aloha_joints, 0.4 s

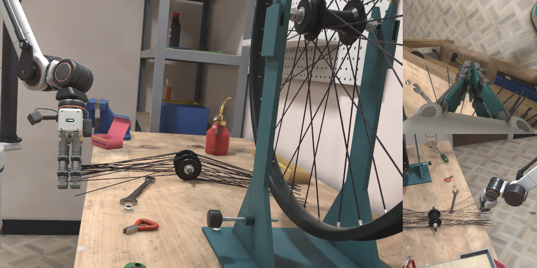R joints -5 19 146 -18 72 -36, 562 -29 -5, 33 -27 -90, -62 66 -42, 5. Torso joints 18. Camera 1303 -673 275, -52 84 -15, 84 54 10
[-0.087, 0.323, 2.539, -0.319, 1.260, -0.633, 0.04, 0.018]

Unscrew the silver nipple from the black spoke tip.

[-0.162, 0.340, 2.641, -0.507, 1.181, -0.477, 0.17, 0.018]
